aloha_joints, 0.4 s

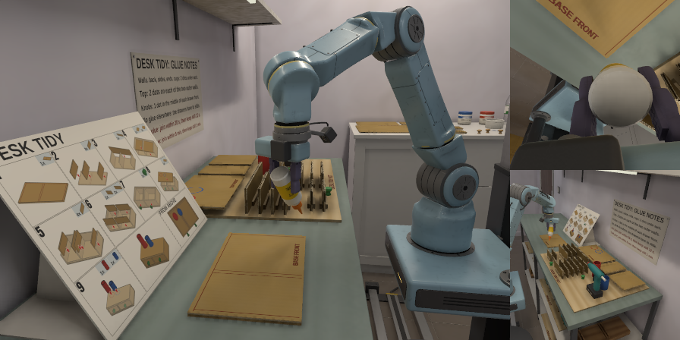R joints -25 23 23 91 -34 83 -31, 434 323 995, -2 -3 -100, 84 -55 0, 37. Torso joints 404. Base. Camera 381 976 1205, 18 -95 -26, -98 -18 -3
[-0.429, 0.408, 0.404, 1.585, -0.595, 1.447, -0.537, 0.51, 0.404, 0.000, 0.000, 0.000]

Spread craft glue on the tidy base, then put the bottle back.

[-0.405, 0.377, 0.407, 1.636, -0.542, 1.340, -0.491, 0.46, 0.404, 0.000, 0.000, 0.000]
